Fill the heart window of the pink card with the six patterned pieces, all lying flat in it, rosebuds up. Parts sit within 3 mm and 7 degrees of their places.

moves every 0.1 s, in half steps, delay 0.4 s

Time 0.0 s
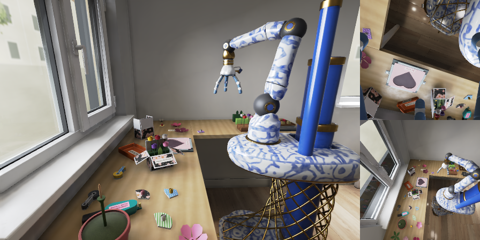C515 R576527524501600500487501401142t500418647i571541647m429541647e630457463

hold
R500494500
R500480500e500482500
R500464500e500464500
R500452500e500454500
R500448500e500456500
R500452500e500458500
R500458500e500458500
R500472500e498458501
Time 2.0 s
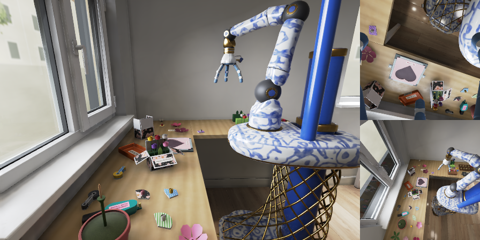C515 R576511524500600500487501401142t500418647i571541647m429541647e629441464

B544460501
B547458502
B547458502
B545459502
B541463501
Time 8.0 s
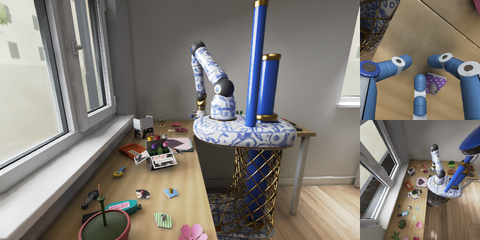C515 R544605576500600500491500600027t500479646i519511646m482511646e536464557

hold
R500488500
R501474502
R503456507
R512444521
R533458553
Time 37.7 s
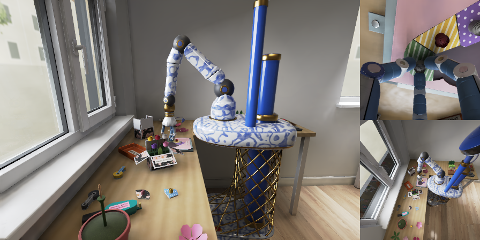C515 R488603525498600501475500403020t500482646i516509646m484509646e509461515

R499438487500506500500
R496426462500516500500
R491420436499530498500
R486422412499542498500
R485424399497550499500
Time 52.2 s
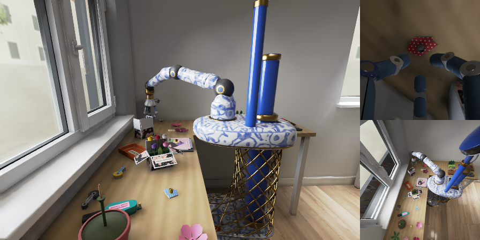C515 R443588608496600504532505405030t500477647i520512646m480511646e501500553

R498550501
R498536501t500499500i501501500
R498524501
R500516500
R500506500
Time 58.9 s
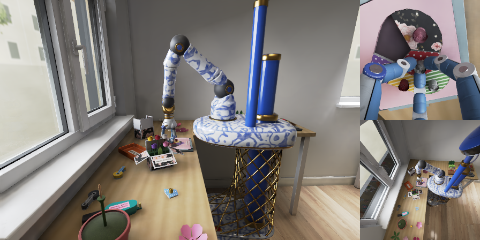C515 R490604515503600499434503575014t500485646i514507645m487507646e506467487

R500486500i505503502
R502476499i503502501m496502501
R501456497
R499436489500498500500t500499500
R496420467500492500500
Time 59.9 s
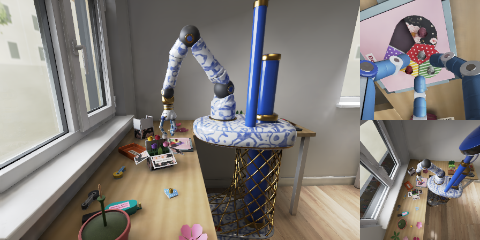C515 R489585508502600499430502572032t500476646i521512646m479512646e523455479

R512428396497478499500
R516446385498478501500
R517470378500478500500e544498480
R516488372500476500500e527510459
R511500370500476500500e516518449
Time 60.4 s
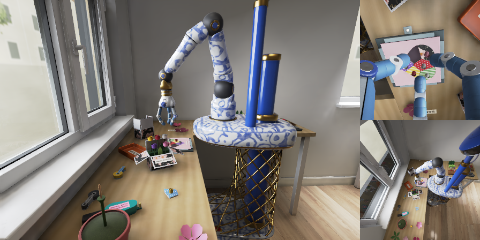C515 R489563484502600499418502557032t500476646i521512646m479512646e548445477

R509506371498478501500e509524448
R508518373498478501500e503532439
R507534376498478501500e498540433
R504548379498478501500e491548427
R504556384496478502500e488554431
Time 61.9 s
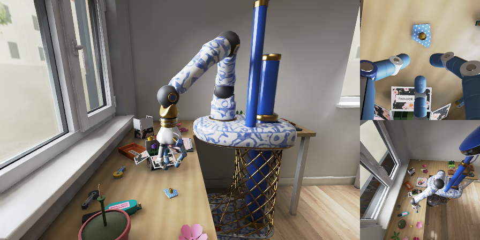C515 R496584399500600501400500508032t500476646i521512646m479512646e552475437

R500500500
hold
R500500500t500502500i498499500m502499500
R500508500t500503499i497498499m503498499
R501518502t500509497i489494495m511493495
R502538504t500501500i499499500m501499500
R502554504t500505498i493496497m507496497
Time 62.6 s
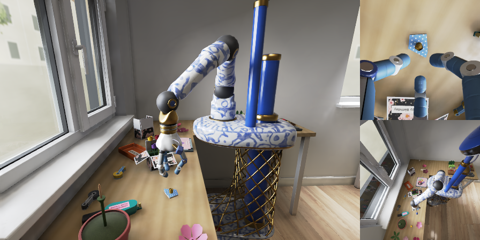C515 R496586397500600500400500508032t500476646i521512646m480512646e551477435

R501560502t500496502i505503503m495503503
R501560502
R501550502
R502536499
R500522500
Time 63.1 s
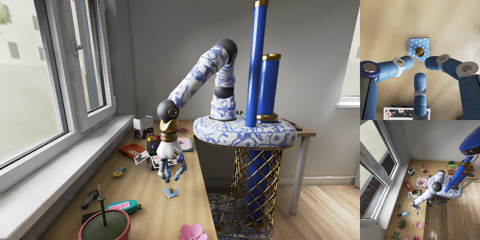C515 R496597397500600500400500508017t500482645i514508644m486508644e548483433

R500514500
R500508500
hold
hold
Rt500503500i497499500m503498500
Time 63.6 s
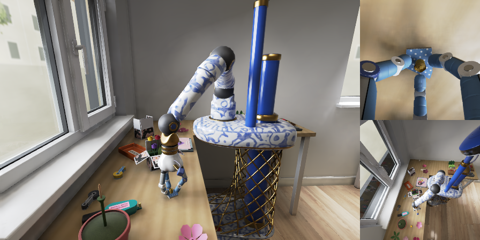C515 R496606397500600500400500508028t500478647i519511647m481511647e546488431

Rt500505500i496498500m504497500
Rt500505500i495498500m505497500
Rt500505500i495497500m505497500
Rt500503500i498499500m502499500
Rt500506497i492495496m508495496
Rt500512494i485491491m515491491
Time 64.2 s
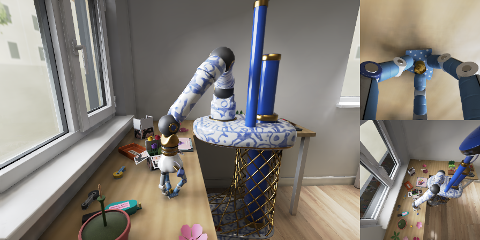C515 R496606397500600500400500508020t500482647i516509647m484509647e546488431

Rt500513494i484490490m517491490
R501498502t500513493i483490489m518491489
R501488502t500513493i483490489m518490489
R500476500
R501454502500498500500m517491489e517474508
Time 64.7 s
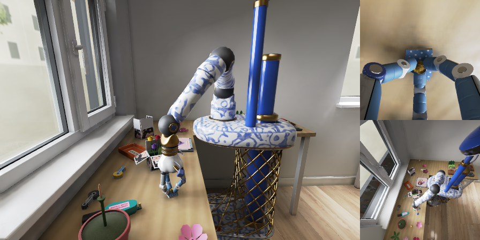C515 R496606397500600500400500508010t500487646i512507646m488506646e546488431

R501432506500494500500
R499414531501480502500
R499408560500468500500
R501412588502456499500
R500420606502450499500
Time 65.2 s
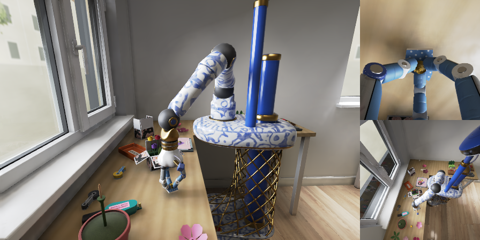C515 R496597398500600500400500506010t500487645i512507645m489506646e549482433

R501428612502448499500
R500428615502446499500e508424589
R502428616503446501500
R502432616504446500500
R500444621504446498500
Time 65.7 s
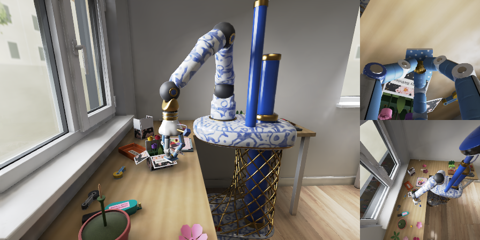C515 R496576420500600499405499468010t500487645i512507645m489506646e549459452

R500460625504446498500
R501478632502446499500
R500496634503446501500
R498514631503448501500
R500532625504448500500
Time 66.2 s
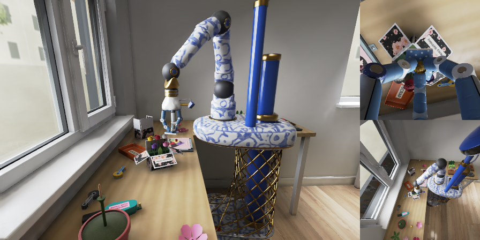C515 R497560450500600499431499427010t500487645i512507645m489506646e552444478

R499560613504446500500
R498586600503446501500
R498600591503446501500
R499600589503448501500
R501598574503458501500
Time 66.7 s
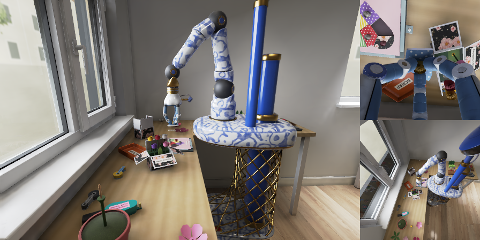C515 R497565483500600499473499404010t500487645i512507645m489506646e549441491

R502592556503470501500
R502576532501482502500
R500558515501492502500
R500540504
R500526500
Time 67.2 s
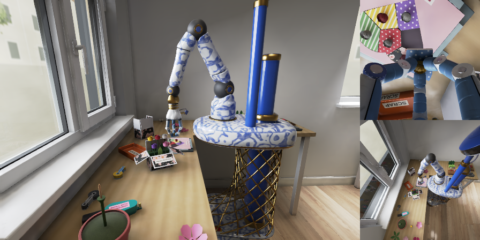C515 R496591503500600500513500401010t500487645i512507645m489506646e522451495

R500512500500500500500
hold
R502500499
hold
hold
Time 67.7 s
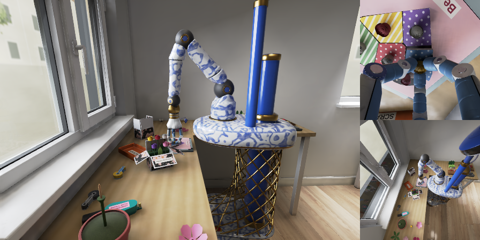C515 R496601504500600500517500401010t500487645i512507645m489506646e512458501

R500502500499494498500
R500506500499490498500
R500510500499492498500
R500510500500496500500
R498508501
R500508500
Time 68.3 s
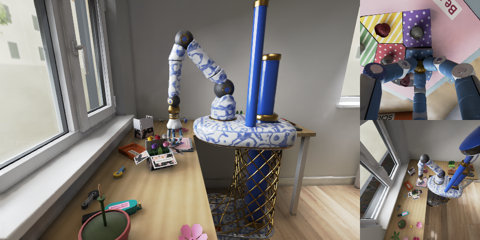C515 R497602504501600500520500402010t500487645i512507645m489506646e512459501

hold
hold
R500500500
hold
hold
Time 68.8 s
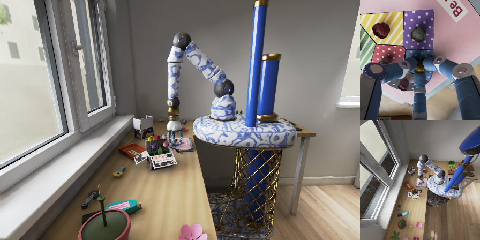C515 R496604504500600500522500402010t500487645i512507645m489506645e510461502

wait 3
Rt500512494i485490491m516491491
R500498500t500506497i493495496m507496496
Rt500499500i500501500m499500500
R500498500t500499500i501501500
R500496500t500499500i501501500m499501500
Rt500498500i502501500m499501500
R500494500t500496500i503501500m497502500
R499492503t500492500i507503500m493504500
R500484500
R500472500t500495501
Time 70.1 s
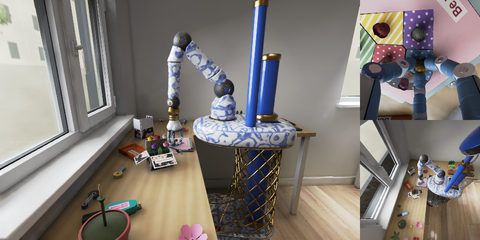C515 R496603504501600500522500402015t500485646i513508646m487507646e510460502

R501448502i502502501
R504424509m499501501
R510408526
R515408542m499501500
R516422545
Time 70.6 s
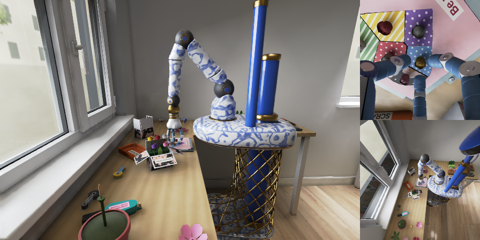C515 R496598504500600500522500402030t500476646i520511646m480511646e517455499

R514442540
R509462529
R505476520
R502488510
hold
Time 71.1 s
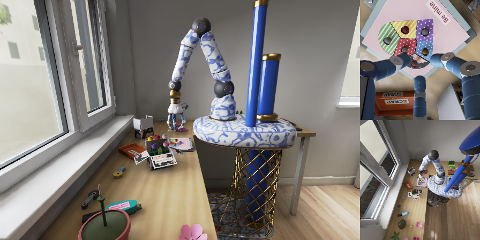C515 R499577513500600500522500402033t500476647i521513647m479512646e539443501

hold
hold
hold
hold
hold
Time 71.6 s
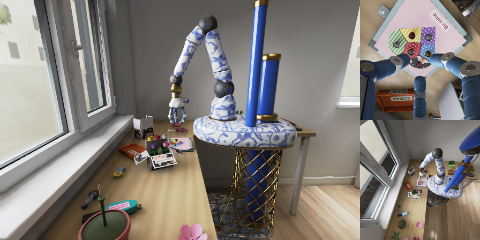C515 R500573516500600500522500402033t500476647i521513647m479512646e543442502

hold
hold
hold
hold
hold
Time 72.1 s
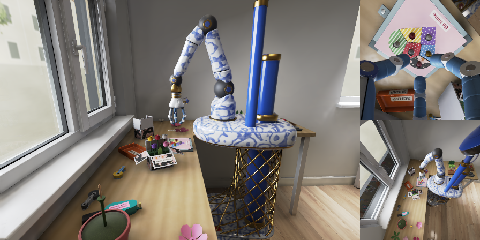C515 R500573516501600500522500402033t500476647i521513647m479512646e542442502

hold
hold
hold
hold
hold
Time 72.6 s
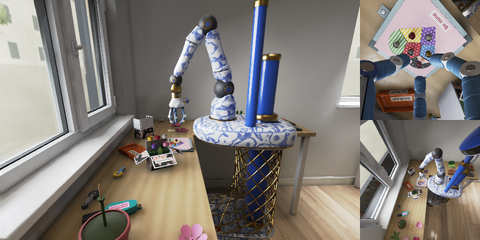C515 R500573516501600500522500402033t500476647i521513647m479512646e542442502

done
